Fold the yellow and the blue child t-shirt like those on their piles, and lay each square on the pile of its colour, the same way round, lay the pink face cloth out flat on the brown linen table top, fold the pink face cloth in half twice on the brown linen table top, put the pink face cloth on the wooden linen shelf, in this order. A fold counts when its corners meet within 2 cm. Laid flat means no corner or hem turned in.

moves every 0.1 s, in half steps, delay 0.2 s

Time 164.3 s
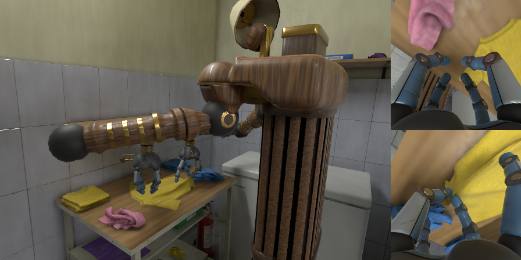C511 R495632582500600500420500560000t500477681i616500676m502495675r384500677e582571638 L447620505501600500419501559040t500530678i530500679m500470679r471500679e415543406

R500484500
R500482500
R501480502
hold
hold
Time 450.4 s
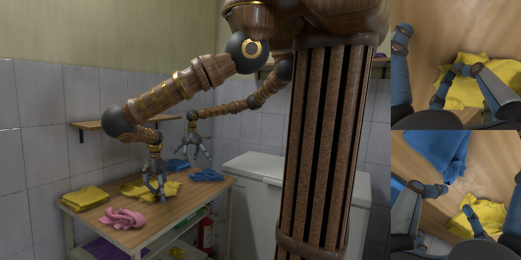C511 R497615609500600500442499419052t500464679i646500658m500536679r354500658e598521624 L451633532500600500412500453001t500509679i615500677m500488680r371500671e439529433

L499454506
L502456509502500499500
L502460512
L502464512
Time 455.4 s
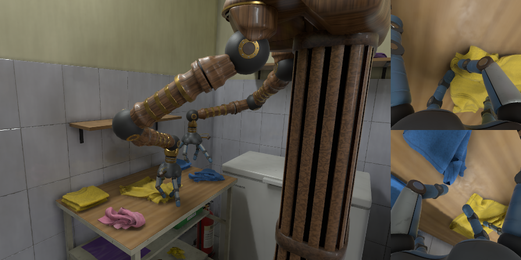C511 R497615609500600500442499419052t500464679i646500658m500536679r354500658e598521624 L467643536493600496412492453036t500529679i637500665m500473679r366500667e444535445

Lr495500496
Lr495500496
Lr495500496
Li502500498r495500496
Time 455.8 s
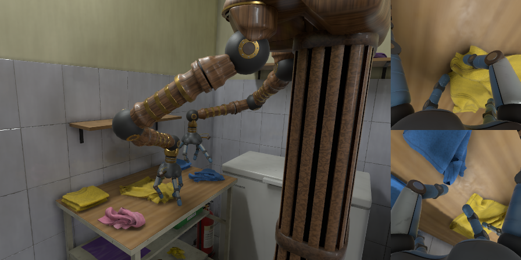C511 R497615609500600500442499419052t500464679i646500658m500536679r354500658e598521624 L467643536493600496412492453050t500535679i645500659m500465679r359500662e444535445

hold
Lr498500498
Lr498500498
hold
Lr497500497
hold
L500498497
L499488496502500499500r496500496
L497474492503498495500
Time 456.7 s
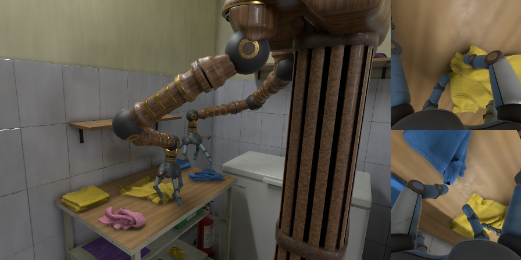C511 R497615609500600500442499419052t500464679i646500658m500536679r354500658e598521624 L467643536493600496412492453050t500535679i644500659m500465679r357500660e444535445

L494466489504496492500
L493464488504496492500
L490466485505496493500
L486470483503494495500
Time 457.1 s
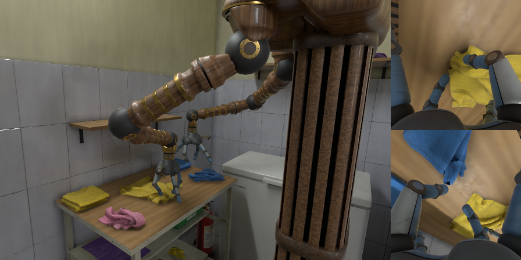C511 R497615609500600500442499419052t500464679i646500658m500536679r354500658e598521624 L466636534498600499413497451050t500535679i644500659m500465679r357500660e442533439

L482474481500494497500
L477476477500492500500
L472478471500492500500
L467480468500492500500
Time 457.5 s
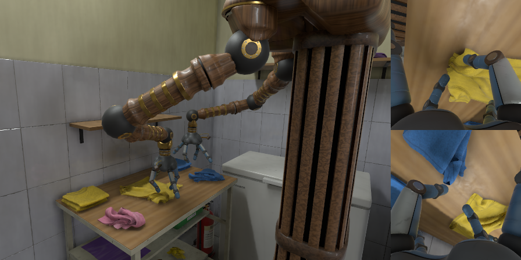C511 R497615609500600500442499419052t500464679i646500658m500536679r354500658e598521624 L463630530500600500416500446050t500535679i644500659m500465679r357500660e440531433

L464482467500492500500
L460484465500492500500
L459488464499492498500
L461492464499494498500
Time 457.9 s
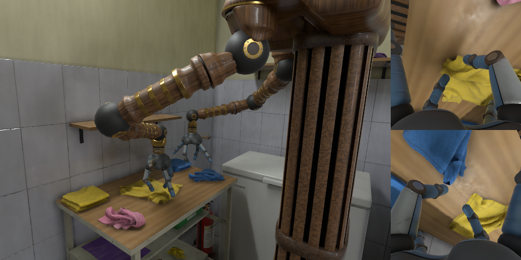C511 R497615609500600500442499419052t500464679i646500658m500536679r354500658e598521624 L454626524500600501419500441050t500535679i644500659m500465679r357500660e438528424

L465496469500494500500
L468498472
L481498482500498500500
L494498492
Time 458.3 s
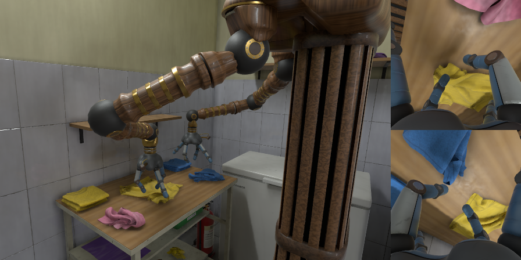C511 R497615609500600500442499419052t500464679i646500658m500536679r354500658e598521624 L446625517500600500422501438050t500535679i644500659m500465679r357500660e437526416

hold
hold
hold
L506500508498496501500t500498500i502500498m500501500r497500497
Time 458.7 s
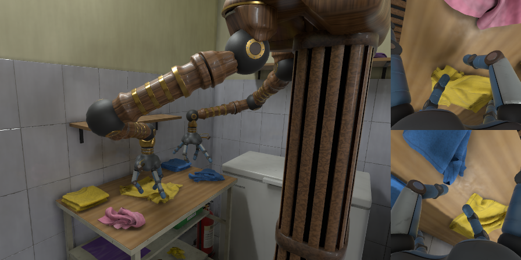C511 R497615609500600500442499419052t500464679i646500658m500536679r354500658e598521624 L445625516501600500422501437050t500535679i644500659m500465679r357500660e437526416

L511504517498494501500t500496499i501500499m500504499r498500498
L514508524500492500500t500499500i503500497m500501500r496500496
L514510527501490502500
L517512528501490502500t500501500
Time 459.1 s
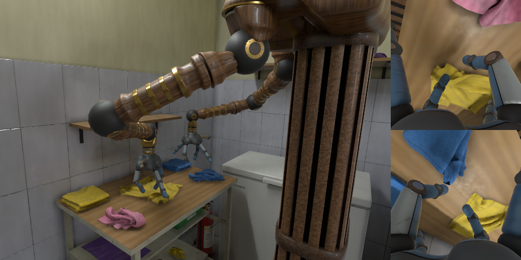C511 R497615609500600500442500419052t500464679i646500658m500536679r354500658e598521624 L447626520500600500425500434045t500532679i643500660m500467678r358500661e438527420

L515514526500490500500
L517516528500490500500
L514520527501488502500
L514522524501488502500
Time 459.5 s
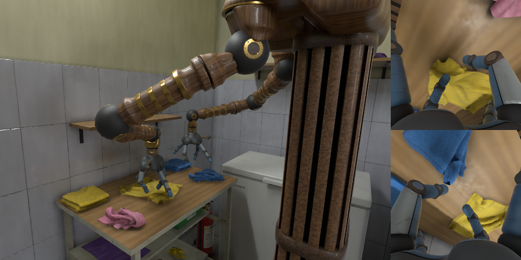C511 R497615609500600500442500419052t500464679i646500658m500536679r354500658e598521624 L450630526500600499430500428047t500533679i644500660m500467679r357500661e440531426

L512524521500488500500
L511524517500488500500
L508524514501490502500
L509526511501494502500
